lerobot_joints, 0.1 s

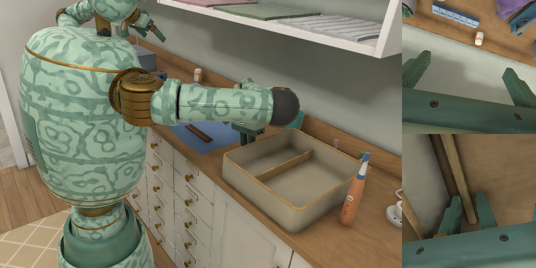R joints 101 42 -106 108 -130 101 -146, 477 -218 24, 0 -17 -99, -4 99 -17, 23. L joints 146 81 -97 144 118 -114 109, 416 333 311, 70 14 -70, -21 98 0, 110. Torso joints 266. Base. Camera -200 -851 600, 52 70 -49, 81 -58 3
{"right_j1.pos": 101.2, "right_j2.pos": 41.5, "right_j3.pos": -105.6, "right_j4.pos": 107.7, "right_j5.pos": -129.9, "right_j6.pos": 101.4, "right_j7.pos": -146.1, "right_grip.pos": 21, "left_j1.pos": 146.3, "left_j2.pos": 80.9, "left_j3.pos": -97.5, "left_j4.pos": 143.9, "left_j5.pos": 118.3, "left_j6.pos": -114.2, "left_j7.pos": 109.4, "left_grip.pos": 100, "t1.pos": 265.5, "forward.pos": 0.0, "left.pos": 0.0, "turn_left.pos": 0.0}

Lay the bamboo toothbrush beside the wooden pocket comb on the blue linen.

{"right_j1.pos": 101.2, "right_j2.pos": 41.0, "right_j3.pos": -105.9, "right_j4.pos": 107.3, "right_j5.pos": -130.0, "right_j6.pos": 101.7, "right_j7.pos": -146.1, "right_grip.pos": 21, "left_j1.pos": 146.3, "left_j2.pos": 81.0, "left_j3.pos": -97.5, "left_j4.pos": 143.9, "left_j5.pos": 118.3, "left_j6.pos": -114.1, "left_j7.pos": 109.4, "left_grip.pos": 100, "t1.pos": 265.5, "forward.pos": 0.0, "left.pos": 0.1, "turn_left.pos": 0.0}
